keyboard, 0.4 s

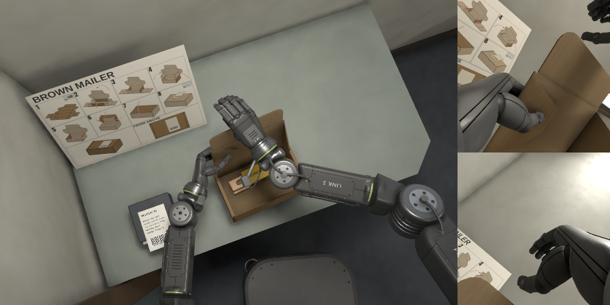R -8 1015 287, -55 53 65, -34 -85 41, 39, tips 13 14 104, 17 65 105, 3 65 105, -11 65 102, -23 66 92. L 1 1177 218, 87 17 45, 46 0 -89, 3, tips 13 -31 103, 15 -48 104, 3 -46 102, -10 -45 100, -23 -47 92. Base. Camera 2092, 1 98 19, 100 -1 0

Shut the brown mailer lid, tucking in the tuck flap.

R> f1 x5 thumb -1 -5 2 index 0 1 0 middle 0 -2 0 L> x3
